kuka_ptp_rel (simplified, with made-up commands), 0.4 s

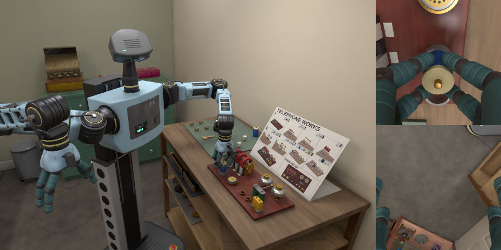R joints 61 125 -39 121 119 -103 -83, 250 -459 311, -1 1 -100, 0 100 1, 112, tips 19 -66 131, 19 66 131, -19 66 131, -19 -66 131. L joints 89 60 -102 122 -98 79 -63, 396 207 70, 0 0 -100, -58 -82 0, 7, tips 19 11 130, 19 -12 131, -19 -13 130, -19 12 131. Torso joints 693. Base. Camera 801 -739 735, -49 77 -41, 85 53 -1

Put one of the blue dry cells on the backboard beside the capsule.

L: GRIP(26.7)
L: SET_thumb({thumb_x -0.2, thumb_y 14.2, thumb_z 0.7})
L: SET_index({index_x -0.5, index_y -14.1, index_z 1.3})
L: SET_middle({middle_x -0.5, middle_y -14.4, middle_z 1.3})
L: SET_ring({ring_x -0.5, ring_y 15.3, ring_z 1.6})
